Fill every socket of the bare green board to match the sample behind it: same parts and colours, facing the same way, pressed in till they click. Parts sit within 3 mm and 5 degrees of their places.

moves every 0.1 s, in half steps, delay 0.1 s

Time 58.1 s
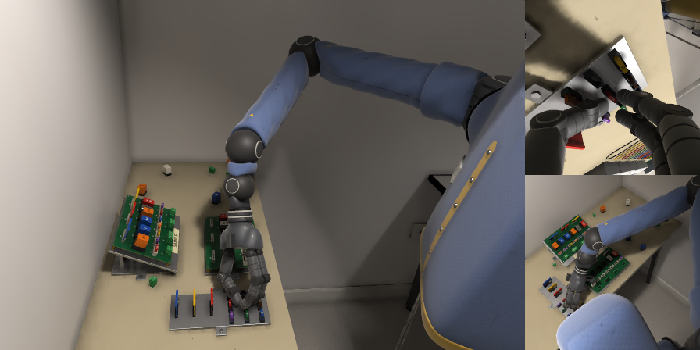C528 R503678424510582444582461458008t500484676i515515678m485515678e541564560

Rt500499501
hold
Rt500504500i500496500m500495500
Rt500505500
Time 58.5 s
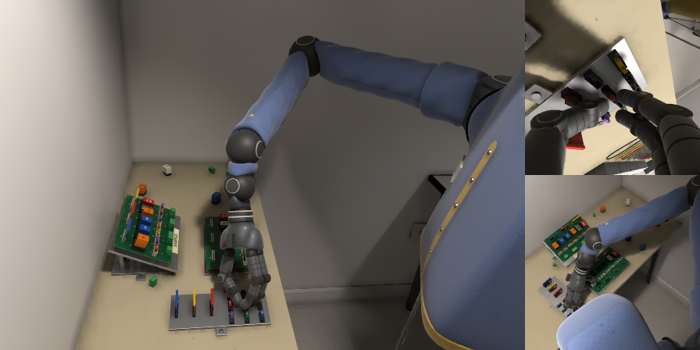C528 R503678424510582444582461458008t500484677i515515678m485515678e541564560

Rt500505500i500496500m500495500
Rt500504500i500495500m500495500
Rt500504500m500496500
Rt500501500i500499500m500499500
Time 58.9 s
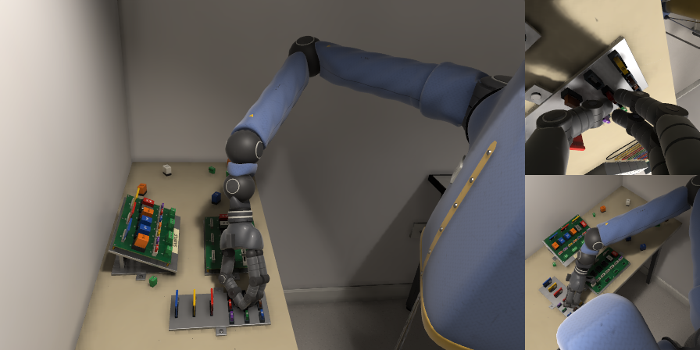C528 R503678424510582444582461458000t500489677i515511678m485509678e541564560

R500498497t500504498i500497498m500498498
Rt500508496i500494497m500495497
Rt500510495i500491496m500493497
hold
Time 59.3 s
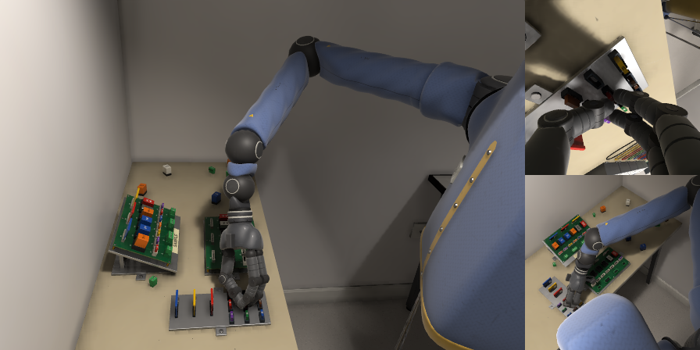C528 R503678424511582444582461458000t500492676i515510678m485506676e541564560

Rt500509496i500491496m500495498
hold
Ri500491496
R500490497
